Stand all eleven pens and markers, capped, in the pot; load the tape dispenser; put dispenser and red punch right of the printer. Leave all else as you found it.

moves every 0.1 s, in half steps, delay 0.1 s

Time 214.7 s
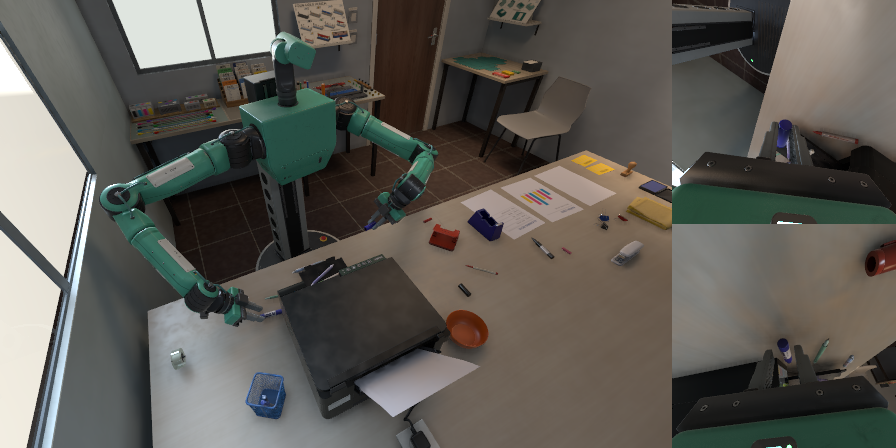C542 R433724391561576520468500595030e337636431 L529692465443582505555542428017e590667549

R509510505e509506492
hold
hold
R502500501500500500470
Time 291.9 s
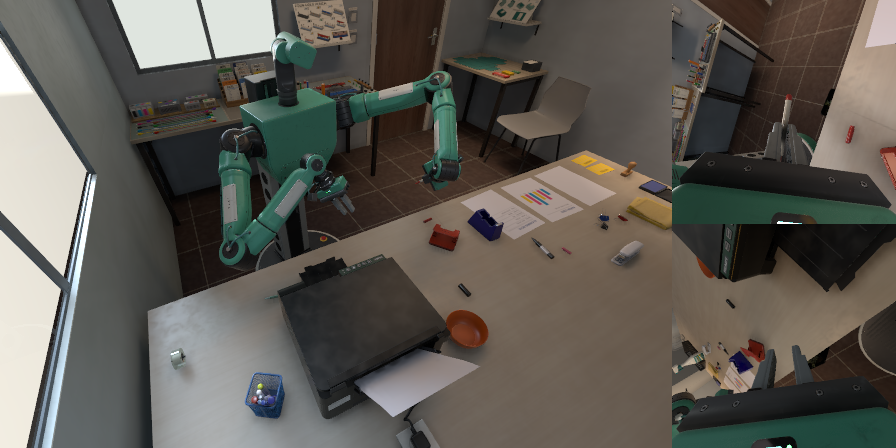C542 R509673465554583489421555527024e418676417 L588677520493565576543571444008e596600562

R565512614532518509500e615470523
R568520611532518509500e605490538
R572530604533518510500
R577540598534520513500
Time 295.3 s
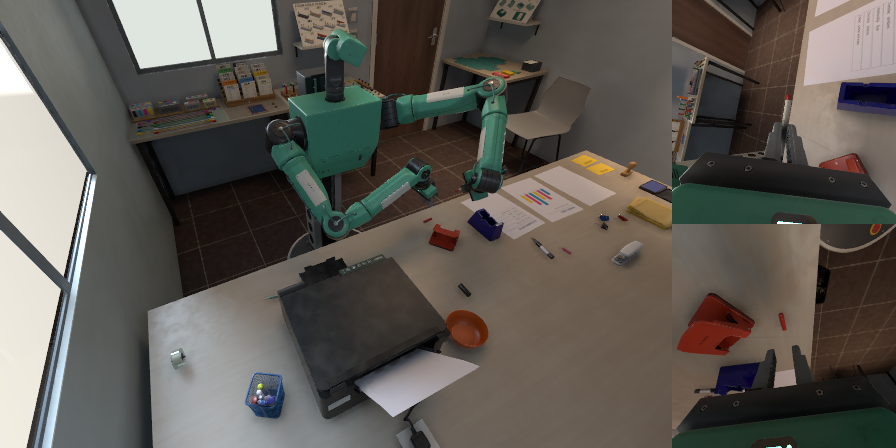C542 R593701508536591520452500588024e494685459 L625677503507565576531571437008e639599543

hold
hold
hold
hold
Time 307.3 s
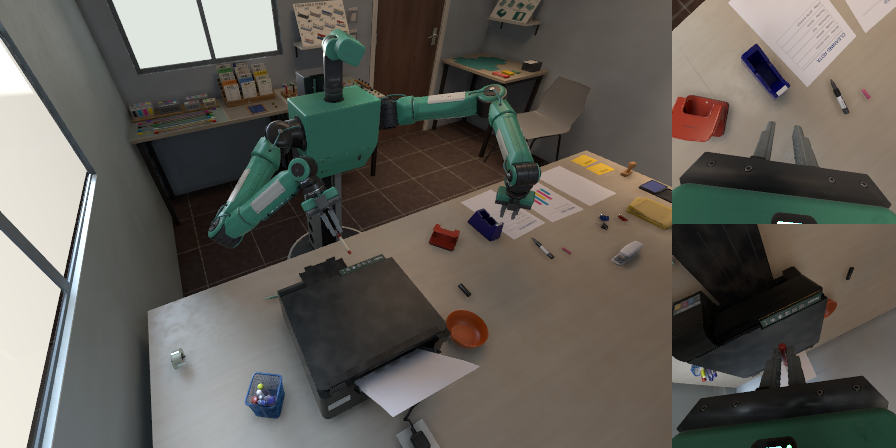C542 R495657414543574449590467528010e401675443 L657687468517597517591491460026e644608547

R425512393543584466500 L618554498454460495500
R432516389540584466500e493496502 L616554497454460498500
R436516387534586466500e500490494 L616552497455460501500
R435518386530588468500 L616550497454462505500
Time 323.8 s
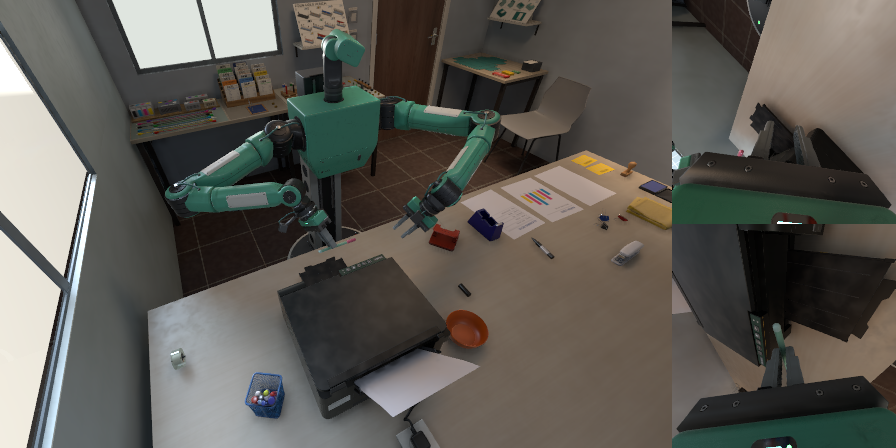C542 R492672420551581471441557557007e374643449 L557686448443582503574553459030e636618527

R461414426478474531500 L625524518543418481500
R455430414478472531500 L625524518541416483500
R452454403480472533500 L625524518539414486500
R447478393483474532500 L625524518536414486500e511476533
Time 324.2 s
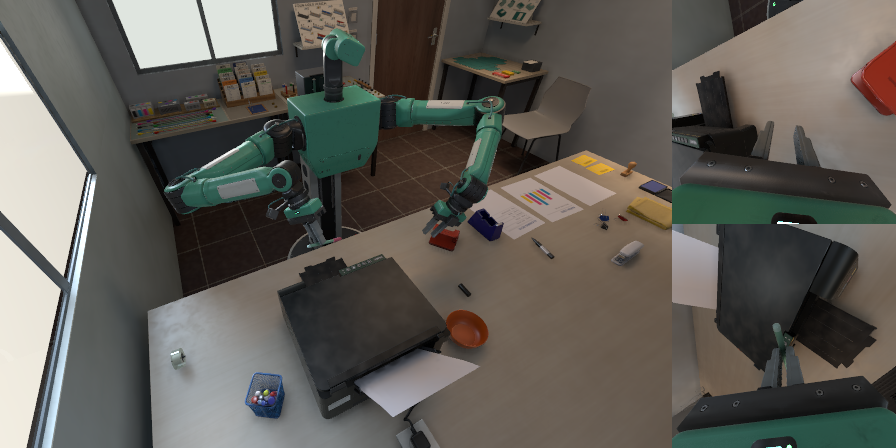C542 R484656404539586467421549537007e378638445 L582691451452588499586547520030e640613535

R445492389484474531500 L626524516533412486500e512488535
R445500389485474532500 L624524515529412488500e517508536
R445500389487474531500 L625524518528410489500e518522534
R445502389488474532500 L625524518526408491500e517526533
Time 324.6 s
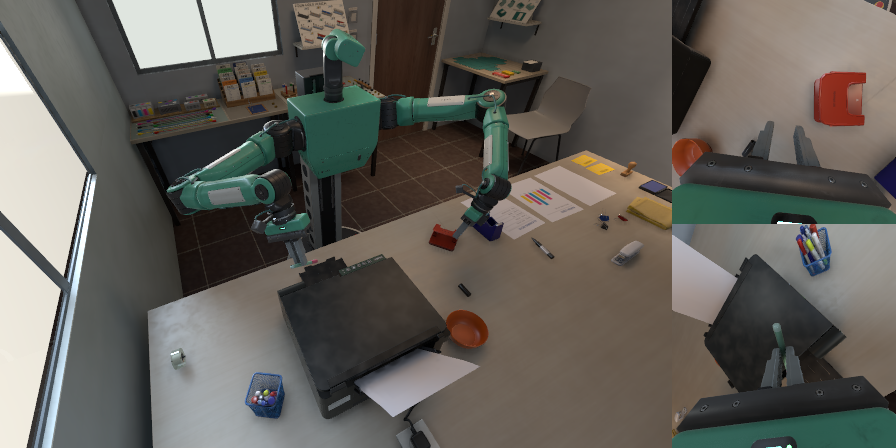C542 R472653380524590464406531514007e382636442 L610697455463593493554527580030e643611544

R443506388488474532500 L625524518522408493500e513522527
R445514389490474533500 L623524516519408493500e512526523
R445528392491472535500 L623522516517406493500e510526519
R446542398493472536500 L625524518514406493500e506522511
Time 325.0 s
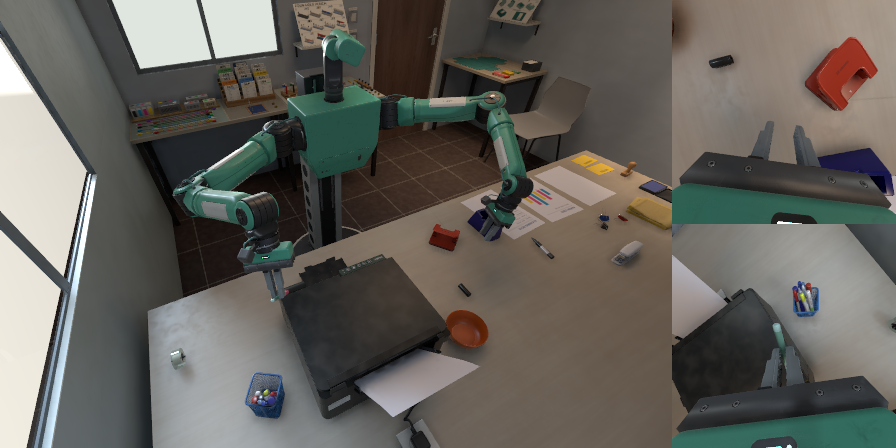C542 R460654355510592461401508492007e390634437 L637702458475596489489508599030e647616552

R451556407494474534500 L625522518510406495500e506526505
R457564418494476532500 L623524516507406498500e503526500
R467556437496480526500 L623522516504406498500
R477544456497484519500 L623520516501404498500
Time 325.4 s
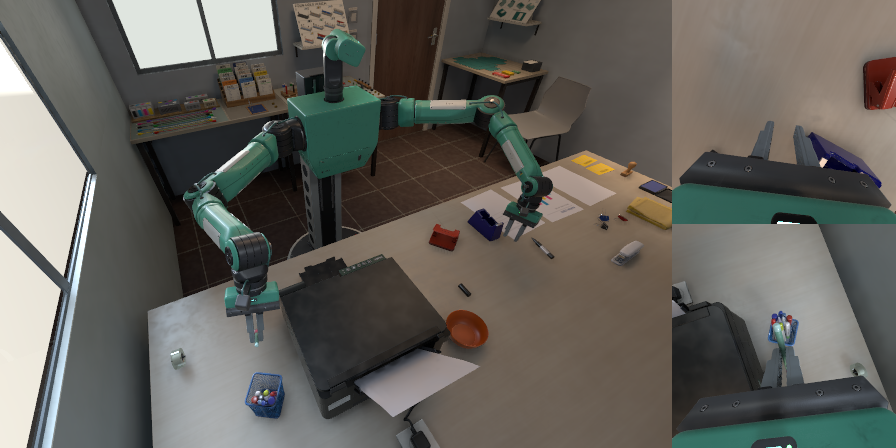C542 R450665334496591459406483472007e400635432 L666708462487598484425501567030e648621555

R487524478497492510500 L620520517497408500500
R492508493 L613520516497414500500
R497500500499500502500 L590514512497430500500
L564508508497450500500
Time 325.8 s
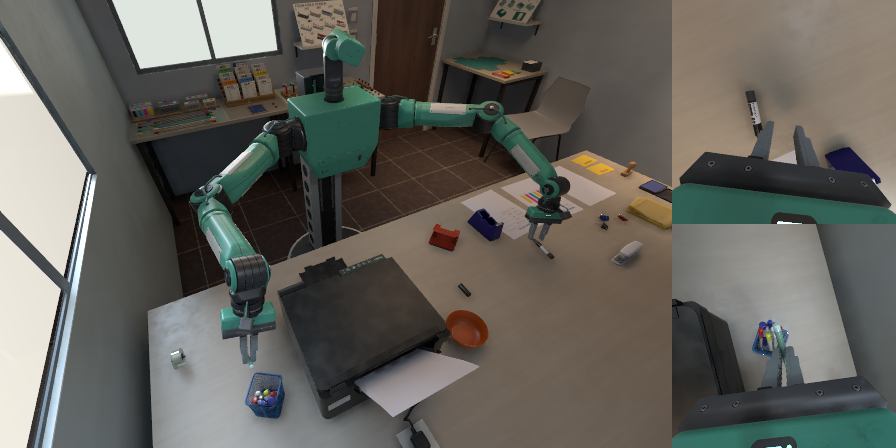C542 R446671328491590458410474465007e404636430 L693713466500598480400500502030e648626552

L533504505498472499500
hold
L499498502
hold
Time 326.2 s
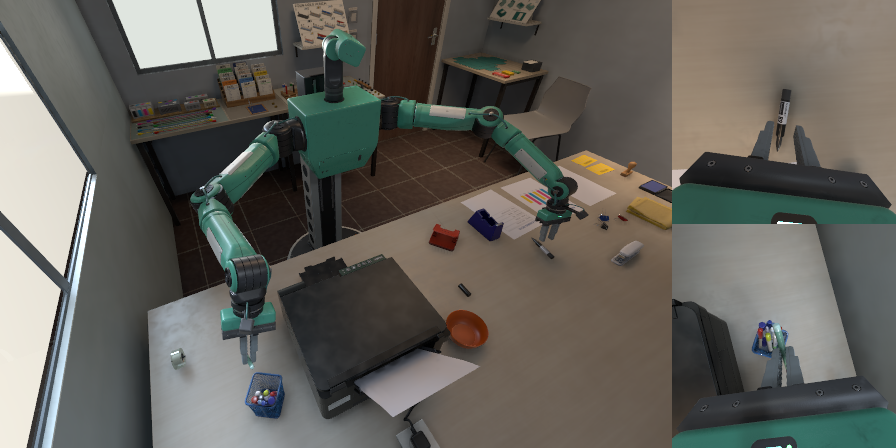C542 R446672328490590458410474465007e404636430 L702715467504598480403500478030e647629549

hold
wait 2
L496496502
hold
hold
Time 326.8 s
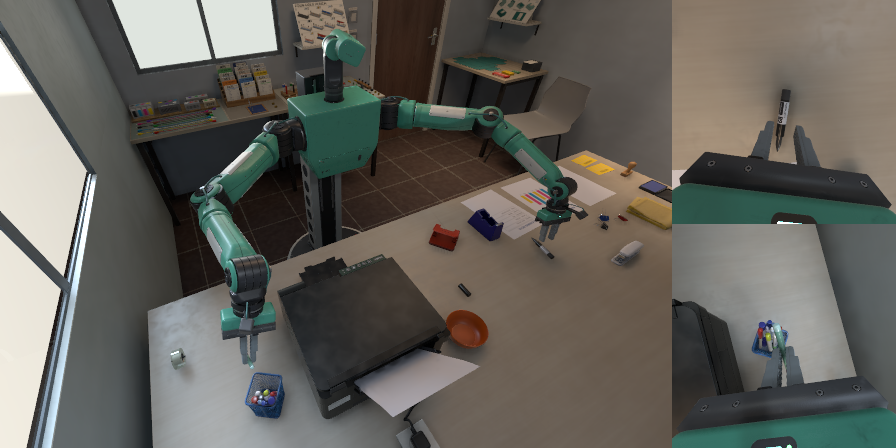C542 R446672328490590458410474465007e404636430 L702715466505598480402500478030e647629549

hold
R497496500488498490508 L498522499
R498494499474496478500 L501544496
R495492496464494469500 L501546496
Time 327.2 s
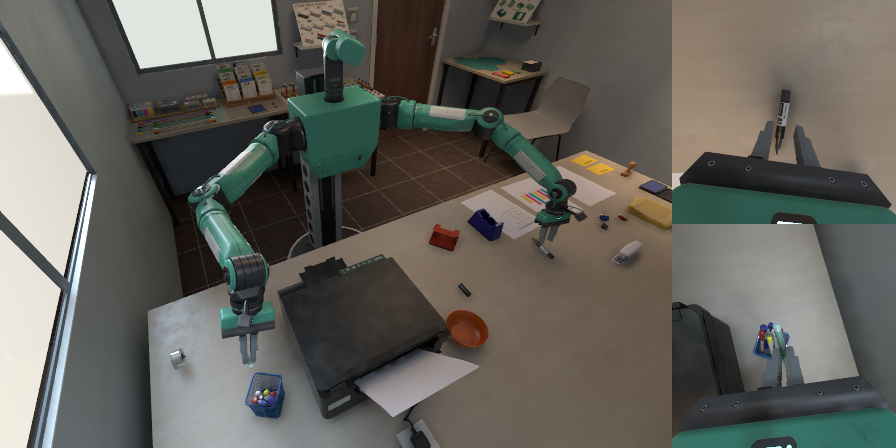C542 R446671327495588452409476466008e401636431 L702719466504598480402500478030e647630548

R497490495456492462500 L500538494
R497490497452492458500 L500532497
R498498499453492460500 L500524497499500502497
R499524502465494470500 L498512499
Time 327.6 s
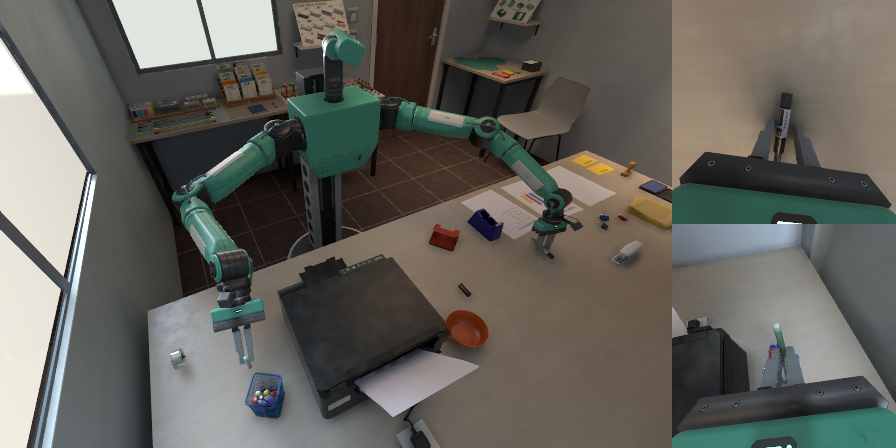C542 R446670326521565427406492466008e384642441 L702727465504598480402500478030e645637543

R496554505479496482500 L499504502
R498568506487498491500 L499504502501500498497
R496570507
R496566507 L502504501498500499497
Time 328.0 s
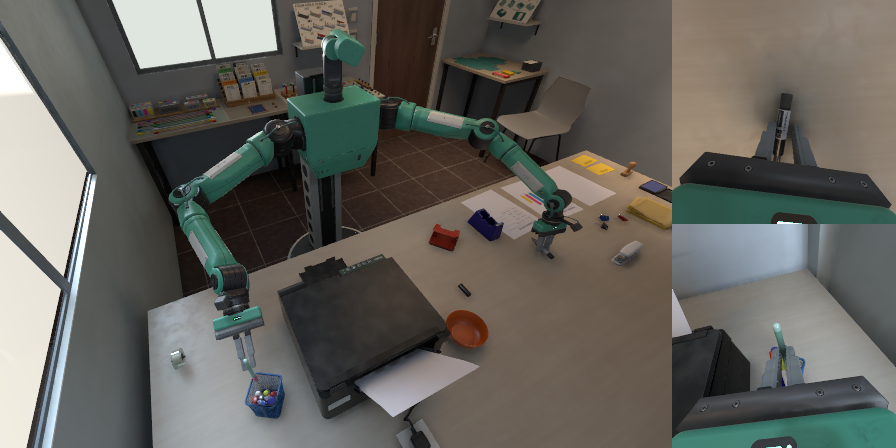C542 R446682327531550419407499464008e376648448 L702728465504598480402499478024e644639542

R495560509
R497556510 L503504503500500500497
R498550509502500501500
R502538501507502504500 L502504501500500497497
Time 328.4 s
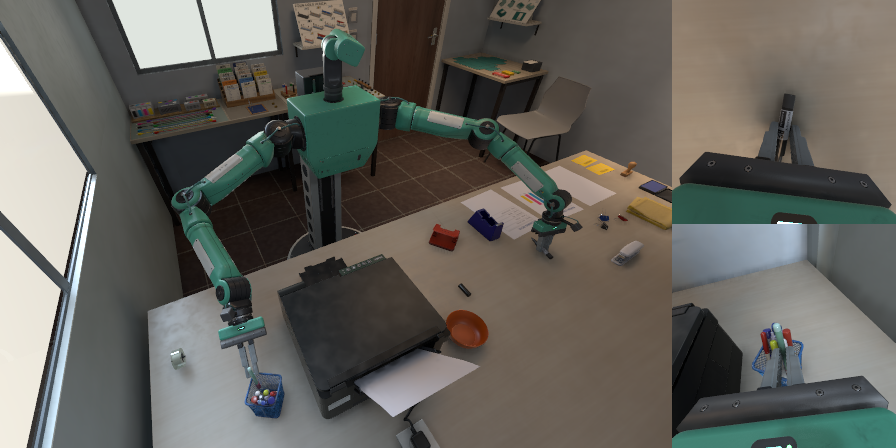C542 R445696329531550419407499464008e376653449 L702728465503598480402499478018e644639542

R504522495509502505500
R505508497506500505500e515494486 L502504501498500499497
hold
hold
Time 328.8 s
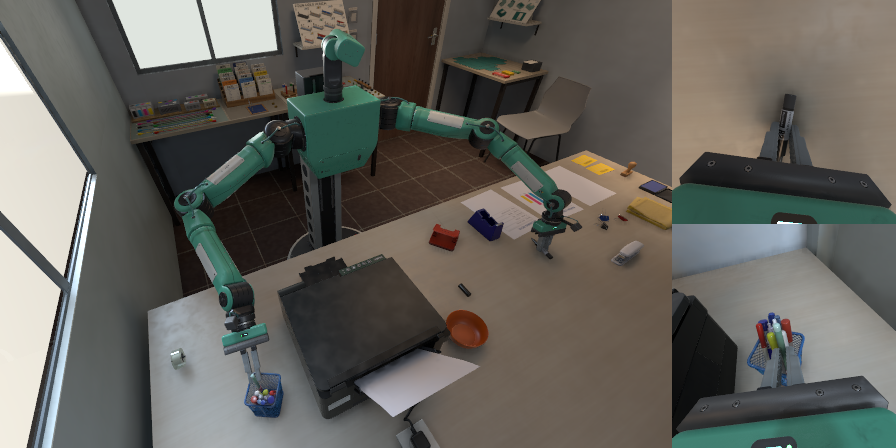C542 R445701328529555421407498464008e379653448 L702728465504598479402499478016e645638543

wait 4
R502496501
hold
hold
hold
R503498503500500500511 L503476503500500500492
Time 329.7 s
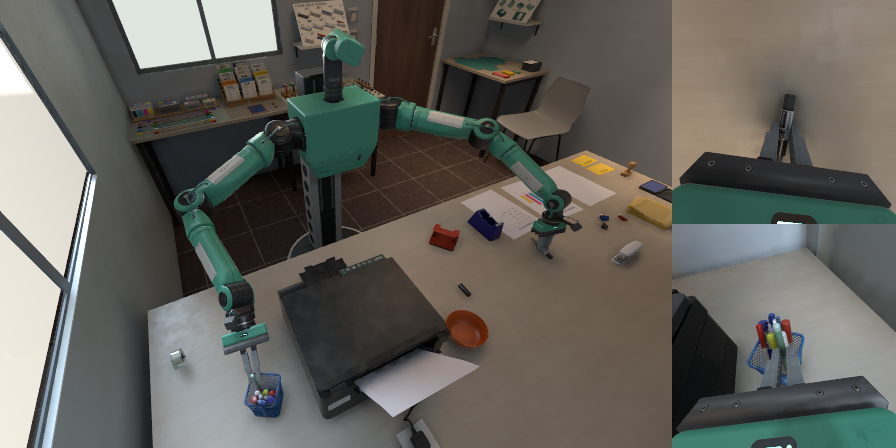C542 R445701328529555421407498464008e379653447 L702728465504598479402499478015e645638543

R500494506 L499446504501504498492
R492476522 L479424506504524495492
R486454541501500498513 L457418507509546492500e508436525
R501438554506502500500 L433430511513570490500e508450528
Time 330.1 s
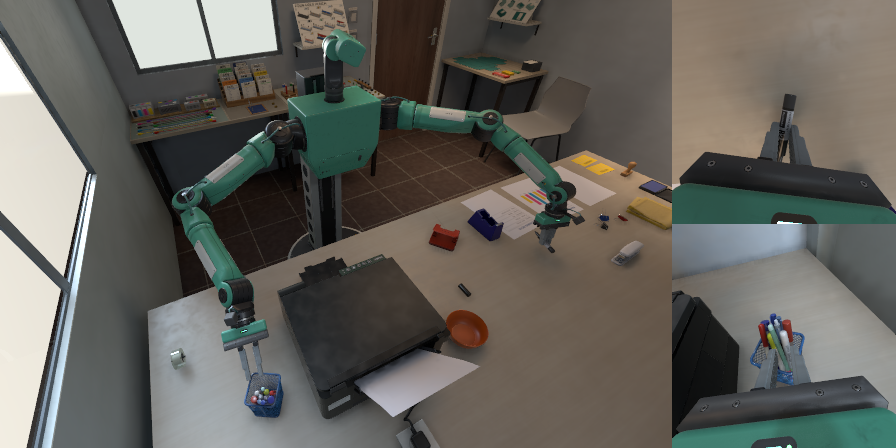C542 R444698331528555422407498464029e377652449 L699716465504598481400502491015e646631547

R525430556514502502500 L420446510518590489500e506468526
R560430549527504502500 L417458510519596490500e503474521
R587428540536508502500 L416456509519598493500e499468510
R601432539539508504500 L414456511520598496500e498470506
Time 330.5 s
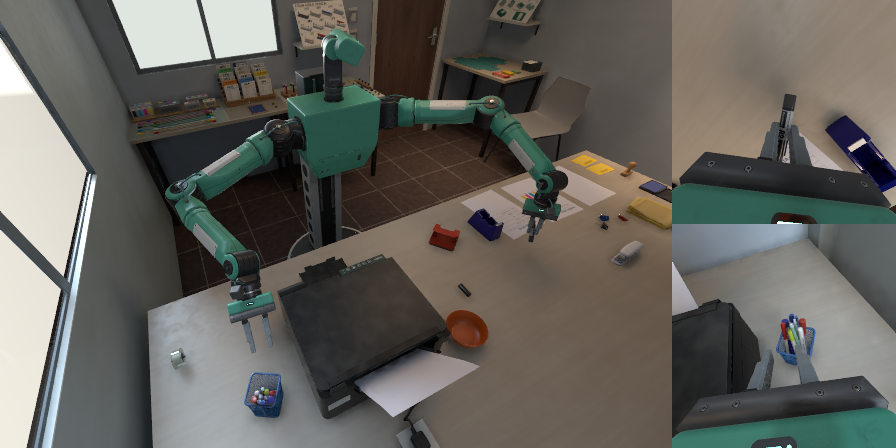C542 R452682342525566429405502468032e373646450 L682704467503600491417507556015e648621554

R602432541539508504500 L414454511518598497500e497474500
R602434541539508504500 L414454511517598502500e495476496
R604440542539510504500 L413454512517598504500e495480488
R610450544540510506500 L413456509518598507500e492478485
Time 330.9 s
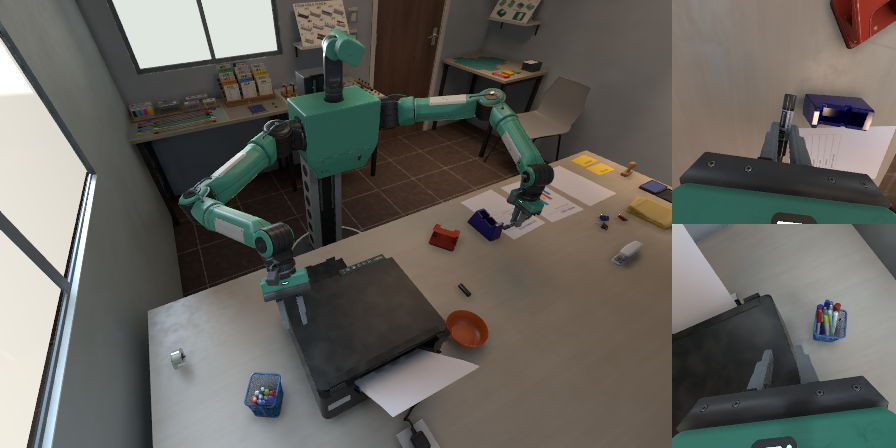C542 R475668350519585450403507476032e391642437 L663694469502600503479498598015e648614556

R613460547540510506500 L413458509518598510500
R615472547540512506500 L411466511518598513500
R617486548539512507500 L411476511517598514500
R617500548538510509500 L409490511517596517500
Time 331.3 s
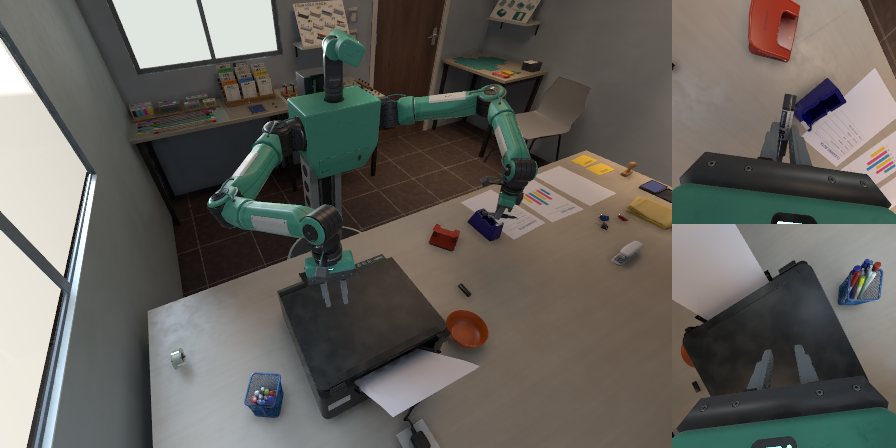C542 R500661360511597477401509487032e418636426 L644686470501599514552487584015e646610554

R617510548536510510500 L406502511517596520500e487498460
R613516547533512510500 L406510511517596523500e485502456
R602514543530512508500 L404512510518596526500e485508453
R576510534523508507500 L406512511515594529500e484512452
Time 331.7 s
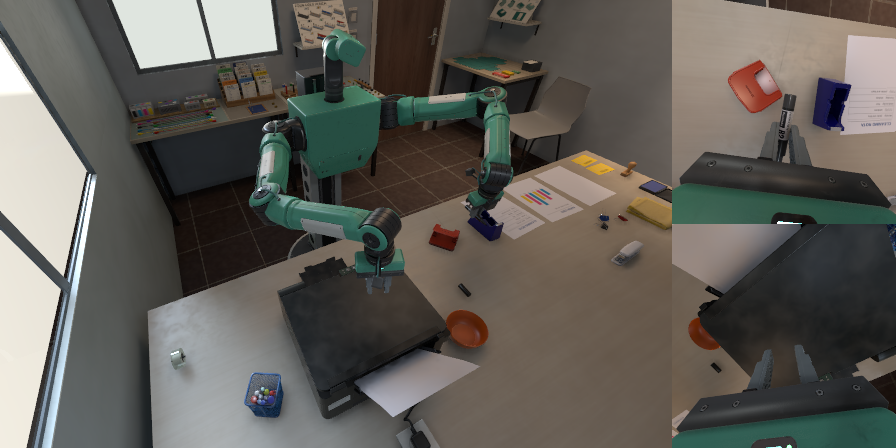C542 R526663370503600503400503498032e449631424 L623687472501596526597493524015e644609547

R553506524517504504500 L403512511515592531500
R524502512 L403512511515590534500
R505500504 L403510509516590537500e474516441
L407510510516586537500e472514441
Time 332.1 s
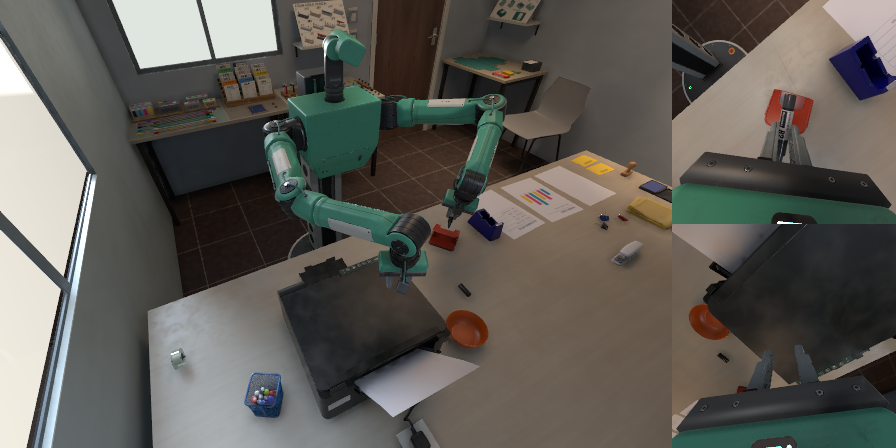C542 R536665374500599514400500501032e467629427 L602690474499593537588518455015e641612537

L417510508512578535500e473518448
L435508508511562528500
L457504507507542519500
L478500504504520511500
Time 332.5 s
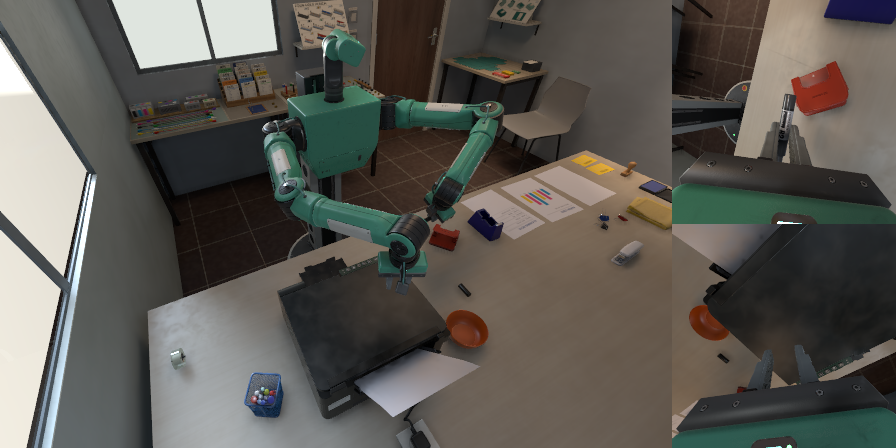C542 R536665374500599514400500501032e467629427 L585692476500589546543541420015e635616525

hold
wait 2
R497498503
hold
R495498503 L500500500
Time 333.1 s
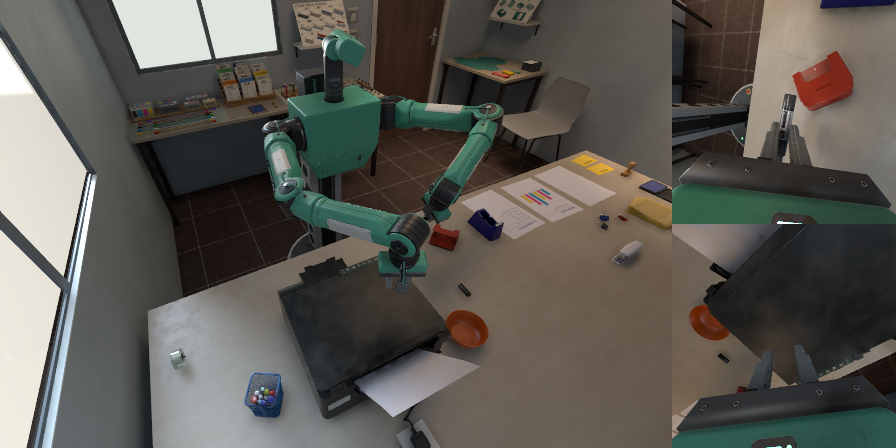C542 R536665374500599514400500501032e467629427 L585693476500589546541542419015e634617525

hold
hold
R499498504
hold
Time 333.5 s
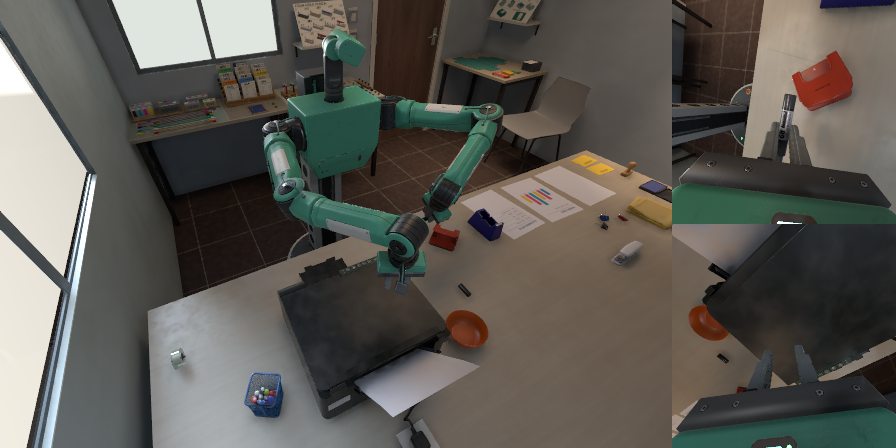C542 R535665374500599514400500501032e466629427 L585693476500589546541542419015e634617525

hold
R497498503 B500500508
B500500522
L502498504 B500500537
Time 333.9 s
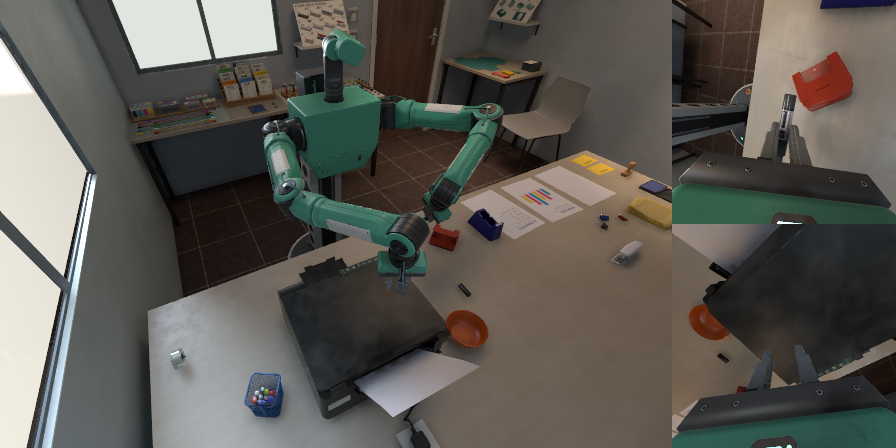C542 R537665374500599514400500500032e468630426 L585693477499589546542542420015e635617526

B500500550
B500500560
B500500565
B500500567
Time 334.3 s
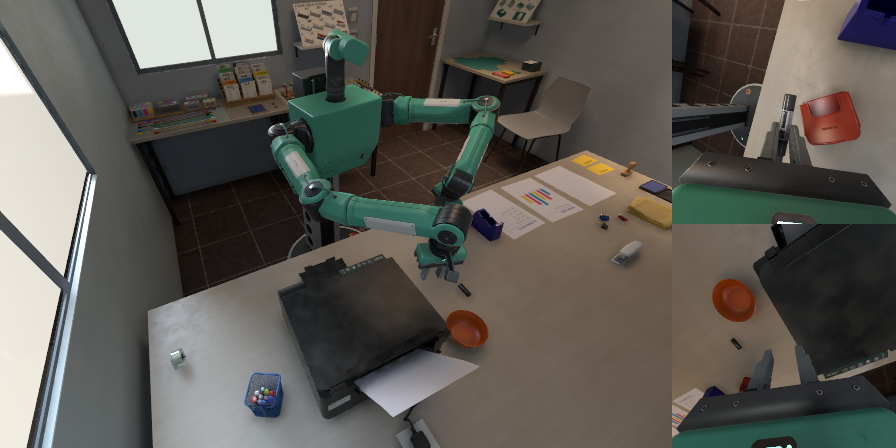C542 R565665384498599514401500485032e488630425 L598693492492589546553542427015e639617548

R496498502500502500500 B500500566
B500500558
B500500548
B500500535
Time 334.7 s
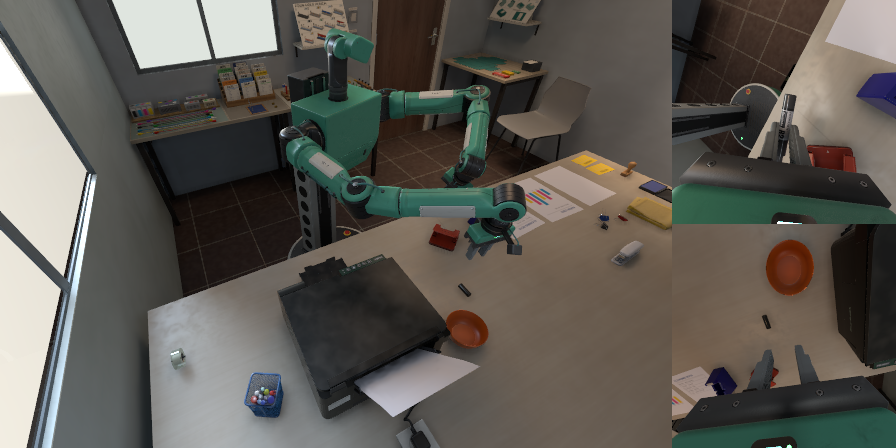C542 R600665402495599513406500467032e516630428 L611693515484589543566542438015e640617578

B500500519
hold
hold
hold
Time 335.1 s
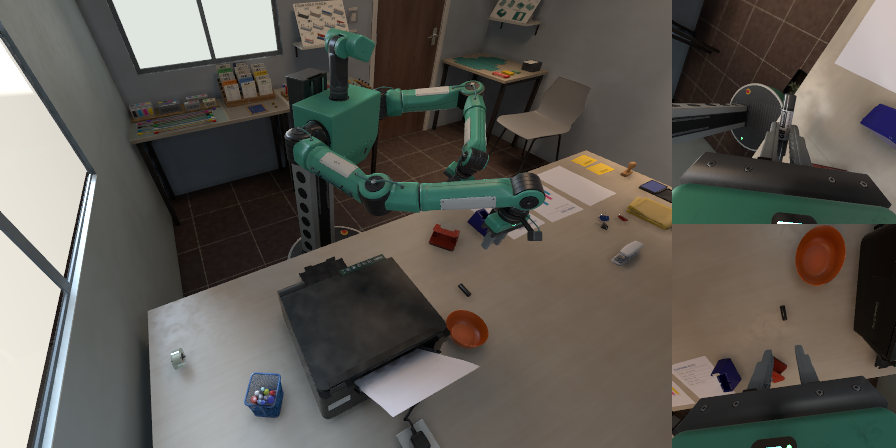C542 R611665410494599513408500461032e526629430 L614693524481589542571542443015e639617589

hold
hold
R497524503
R497554500
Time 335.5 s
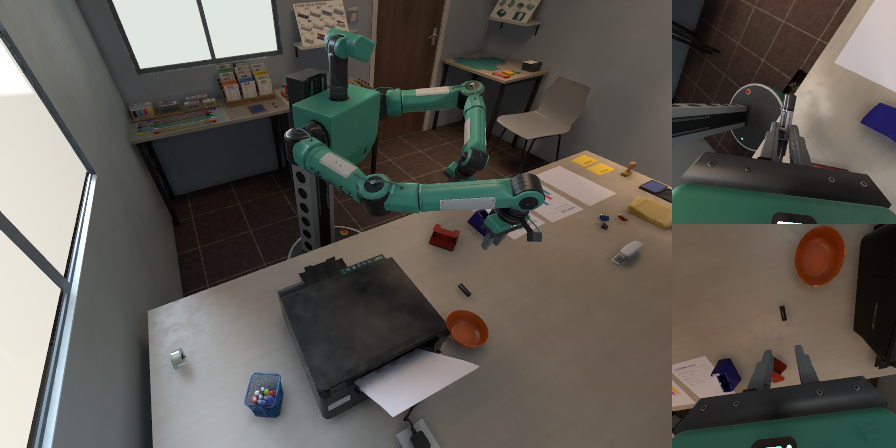C542 R610665410495599513408500461032e526630430 L614693524481589542571542443015e639617589

R497582500
R497600500
R497612500
R497612500
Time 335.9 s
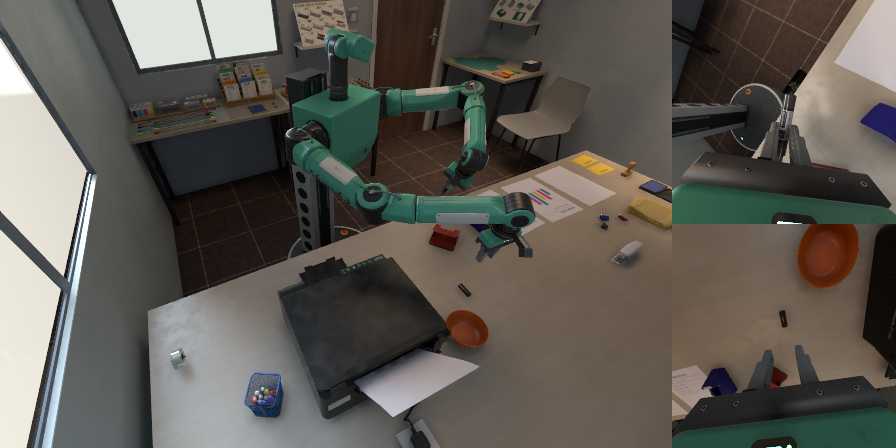C542 R610682410494599513408500461032e524639429 L614693523481589542571542443015e639617588

R499608502
R499600502
R499580502
R499556502
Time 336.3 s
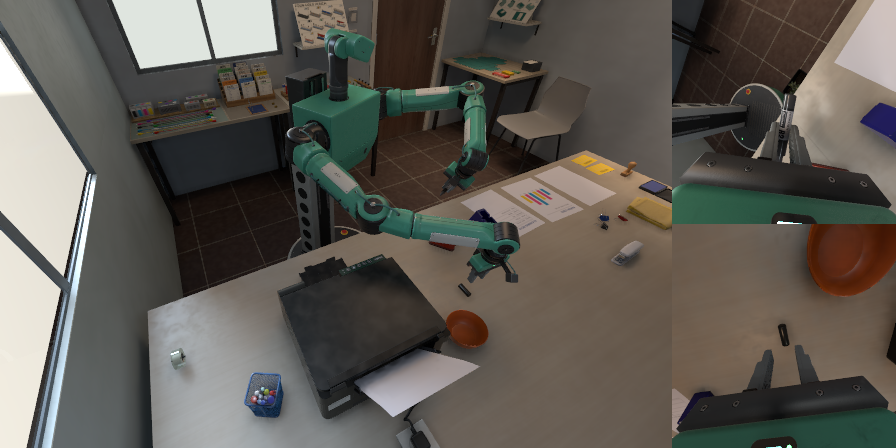C542 R610707410494599513408500460032e524650431 L614693523481589542571542443015e639617588

R497528503
R496508502
hold
hold
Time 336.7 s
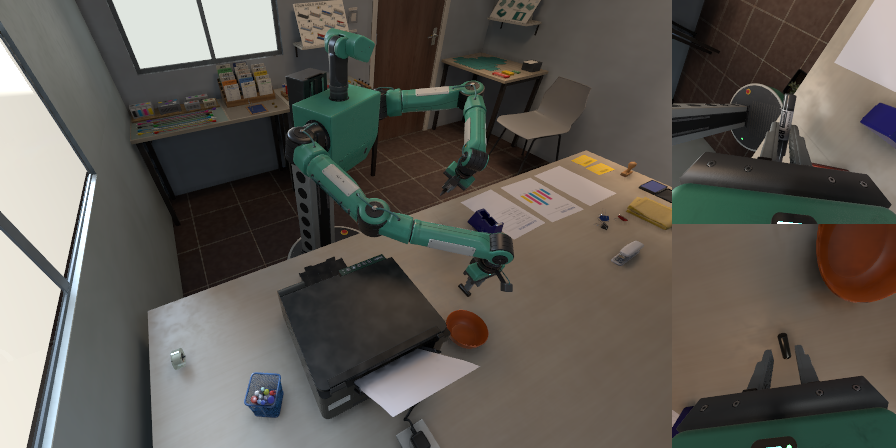C542 R610715410495599513408500460032e525653433 L614693523481589542571542443015e639617588

hold
hold
R499496502
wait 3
R496520507
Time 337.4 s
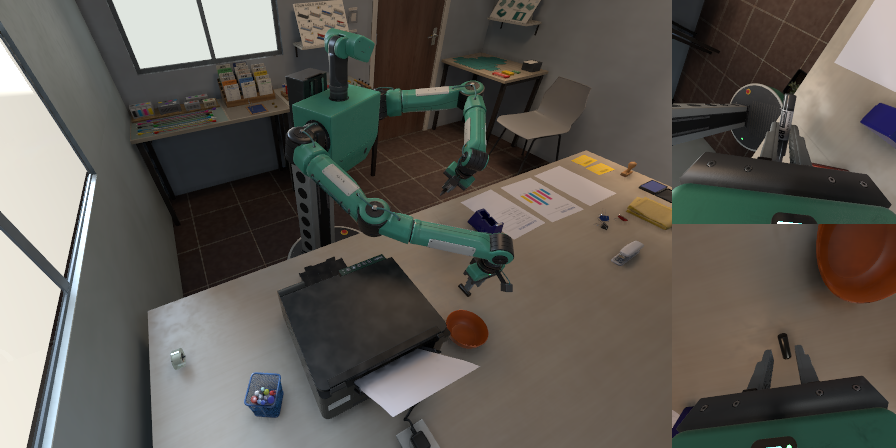C542 R611715410495599513408500460032e525653433 L614693523481589542571542443015e639617588

R495544512
R495548512500502500500
R496538507
R496532507
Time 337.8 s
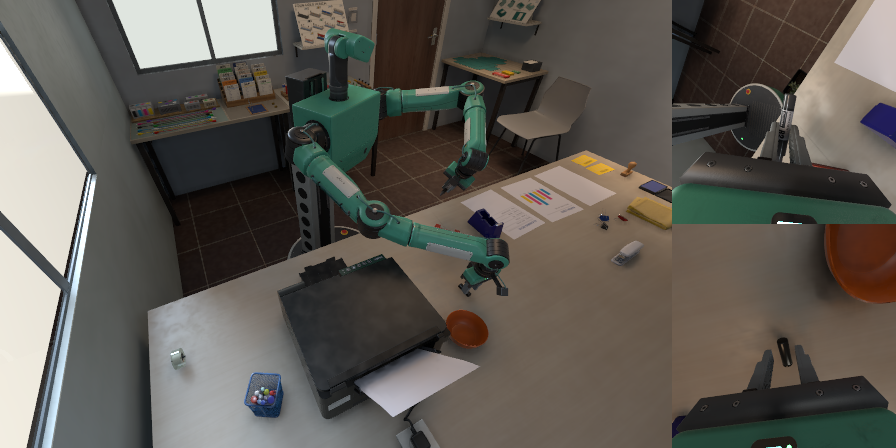C542 R610722412495599513408500461032e525657434 L614693523481589542571542443015e639617588

R498524506
R497512503
R496502502
R496498502
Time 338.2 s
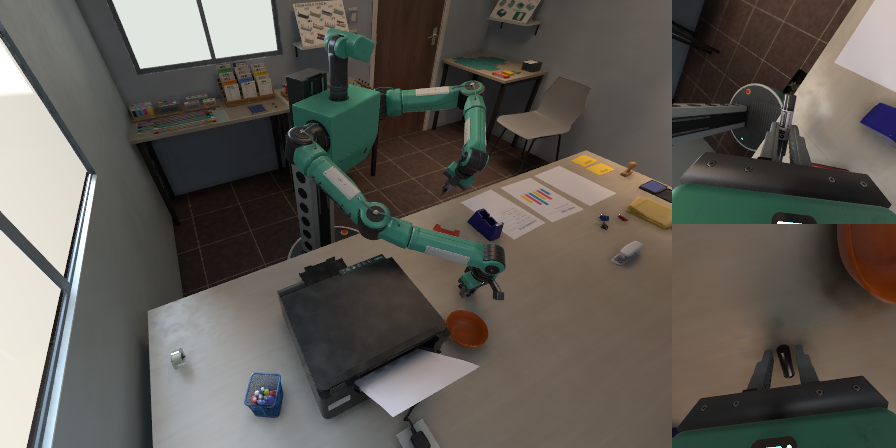C542 R610728412495599513408500461032e525659435 L614693523481589542571542443015e639617588

R496498502500500500468
hold
hold
hold
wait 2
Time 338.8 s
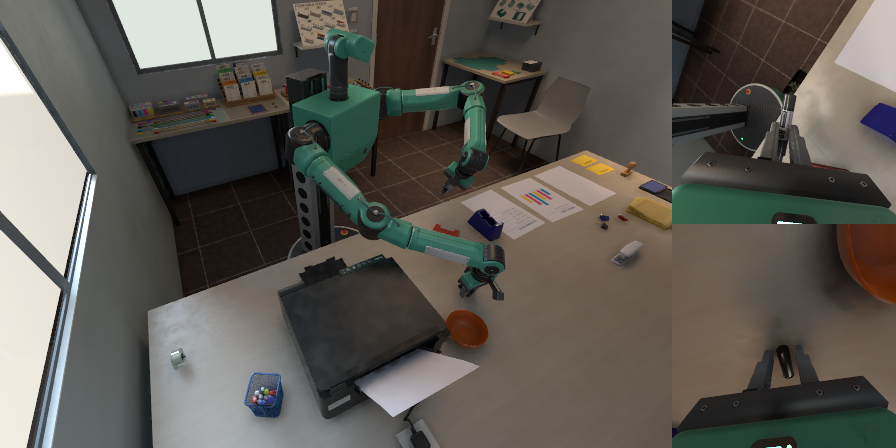C542 R610728412495599513408500461032e525659435 L614693523481589542571542443015e639617588

hold
hold
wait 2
R497472503 L494500495494500489500
R496442505 L491502489484500478500
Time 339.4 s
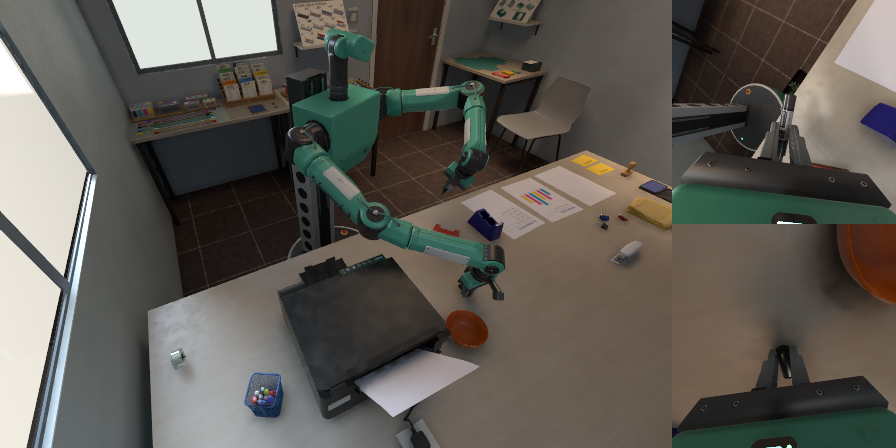C542 R610728412495599513408500461017e525660435 L614693523481589542571542443015e639617588

R487420515502508504500 L487502484476502466500
R477412533506518511500e489480485 L487502481470502458500
R466414555511530520500 L486500477467500456500
R456418573513540527500 L486500477465500454500
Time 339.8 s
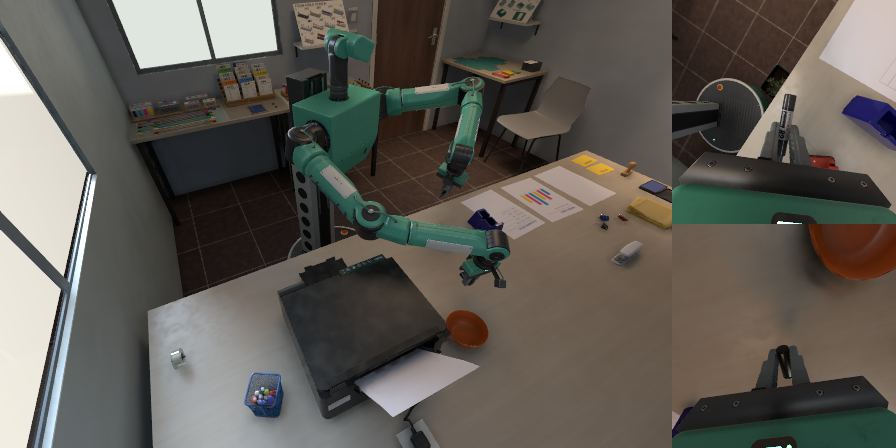C542 R608713416492599515405497467017e521655430 L612694520504596527577514438015e638612589

R451418582514544530500e489474482 L486500477464502453500
R449418583514544533500e486454480 L484498476463502455500
R447424589511546536500e487440478 L482496474463502455500
R445440595510546538500e484436478 L483494477463502457500
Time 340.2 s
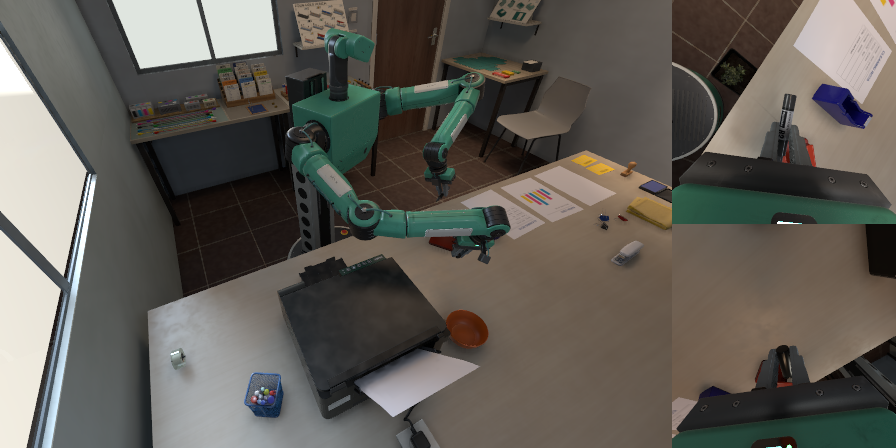C542 R598695433478593528402478498017e517649425 L609694515538592500574470440015e636607585

R439468601509546542500e483444483 L481494476461502459500
R438494605506544545500e485470490 L481492473461502459500
R440512604505542544500e490502494 L476492469465502462500
R446522599504538541500 L472492465469502468500
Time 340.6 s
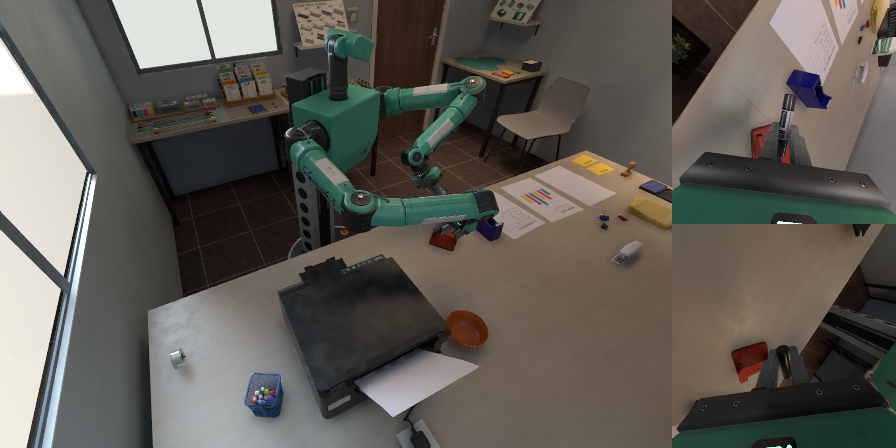C542 R585688455463583542418450528017e512638421 L605693509566571476557432453015e633609572

R460522592504532535500 L468494464482502482500
R479516582503524527500 L469498468
R504508566503514515500 L482498482498500499500
R519504548 L494498495
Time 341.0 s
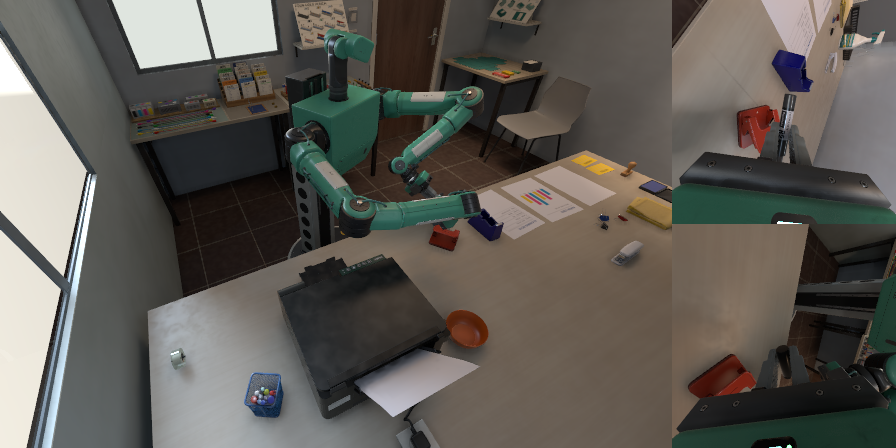C542 R576692474455571554443431544017e511642421 L599692501575557466545418464015e628613557

R516500527
R506498511
hold
hold
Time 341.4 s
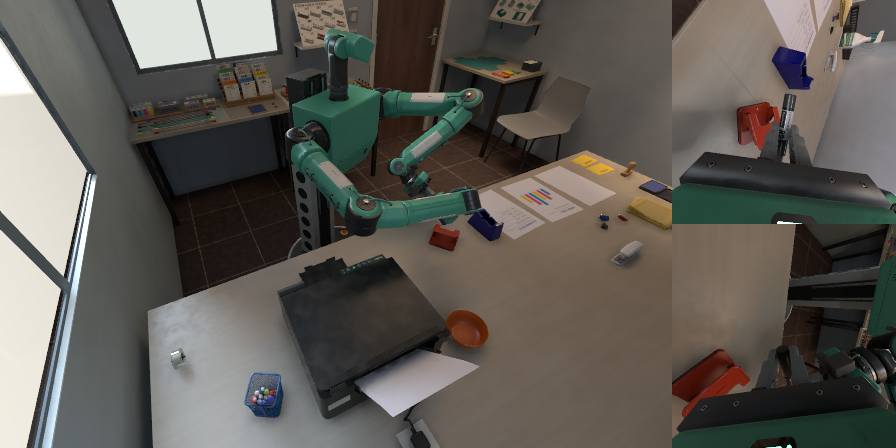C542 R579693481454570555445429545017e515644424 L598692500575556465545418464015e627614556

hold
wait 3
R500500500
hold
hold
